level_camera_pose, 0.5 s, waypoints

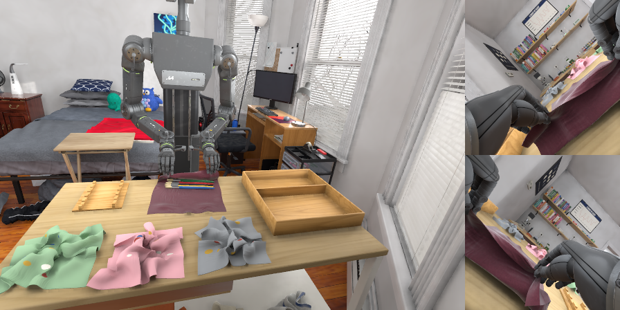R -223 446 872, 15 80 -58, 20 -60 -78, 0, tips 15 40 104, 19 50 107, 3 36 103, -11 38 102, -23 40 92. L -64 445 911, 16 81 -57, -20 59 78, 0, tips 14 -39 105, 19 -44 106, 3 -40 106, -11 -39 102, -24 -40 92. Base. Camera 499, 3 37 93, 100 -8 0
R444611468515580442520440422000t500500500i500500500m500500500r500500500l500500500 L484611478516581443480559578000t500500500i500500500m500500500r500500500l500500500 B500500500

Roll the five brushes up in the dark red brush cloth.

R447613460508595469523468408000t505540472i495469485m501494496r500501500 L486612469509595470476531592000t505459472i496528485m501513492l500499500
